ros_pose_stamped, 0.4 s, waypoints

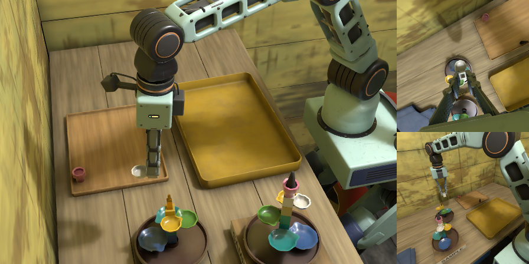R 557 199 1020, 8 -1 -100, -21 -98 0, 19. Base. Camera 640 933 1746, -17 -73 -66, -97 23 0
pose: {position: {x: 0.5572, y: 0.1992, z: 1.0198}, orientation: {x: 0.994, y: -0.104, z: 0.039, w: 0.003}}
gripper: {position: 0.0188}
base: {forward: 0.0000, left: 0.0000, turn_left: 0.000}

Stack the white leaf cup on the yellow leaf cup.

pose: {position: {x: 0.5349, y: 0.2434, z: 1.0211}, orientation: {x: 0.997, y: -0.061, z: 0.037, w: -0.003}}
gripper: {position: 0.0000}
base: {forward: 0.0001, left: 0.0000, turn_left: 0.000}
